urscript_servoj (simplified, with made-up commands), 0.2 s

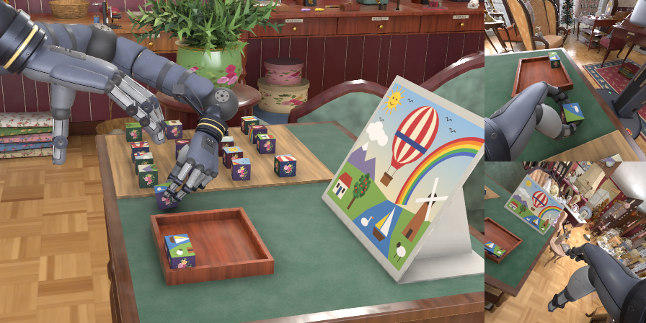R joints 76 60 -38 134 74 -92 47, 444 -195 313, 20 6 -98, 93 32 21, 96, tips 15 -12 123, 21 106 124, 4 106 125, -13 107 122, -28 104 102. L joints 74 65 -95 80 138 -80 -57, 419 316 38, -57 -20 -80, -33 95 0, 40, tips 14 -16 125, 24 -70 126, 6 -71 125, -10 -42 56, -22 -41 51. Torso joints 596. Camera 670 -951 578, -8 93 -35, 100 9 2
right: servoj([1.3234, 1.0387, -0.6647, 2.3461, 1.2919, -1.6091, 0.8156])
right: rq_move(0)
right: set_thumb([0.015, -0.012, 0.123])
right: set_index([0.021, 0.106, 0.124])
right: set_middle([0.004, 0.106, 0.125])
right: set_ring([-0.013, 0.107, 0.122])
right: set_little([-0.028, 0.104, 0.102])
left: servoj([1.2961, 1.1339, -1.6592, 1.3879, 2.4124, -1.4026, -0.9947])
left: rq_move(150)
left: set_thumb([0.014, -0.016, 0.125])
left: set_index([0.024, -0.070, 0.126])
left: set_middle([0.006, -0.071, 0.125])
left: set_ring([-0.010, -0.042, 0.056])
left: set_little([-0.022, -0.041, 0.051])
set_torso([0.596])

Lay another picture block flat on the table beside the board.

left: servoj([1.3151, 1.1466, -1.6473, 1.4066, 2.4098, -1.4185, -0.9687])
left: rq_move(117)
left: set_thumb([0.015, -0.009, 0.125])
left: set_index([0.024, -0.080, 0.126])
left: set_middle([0.006, -0.080, 0.125])
left: set_ring([-0.010, -0.041, 0.058])
left: set_little([-0.022, -0.040, 0.052])
